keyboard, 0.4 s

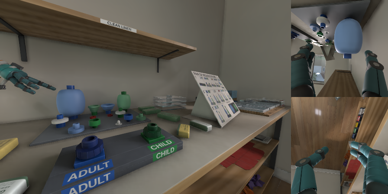R 414 56 148, 0 100 0, -67 0 75, 56, tips 0 -37 146, 12 36 147, -12 36 147. L -472 10 452, 77 56 30, -36 0 93, 126, tips 0 75 146, 12 -74 146, -12 -74 147. Base. Camera 183, 0 11 99, 100 0 0

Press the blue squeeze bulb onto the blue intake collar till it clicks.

L> d2 f2 w24 i1 q6 l1
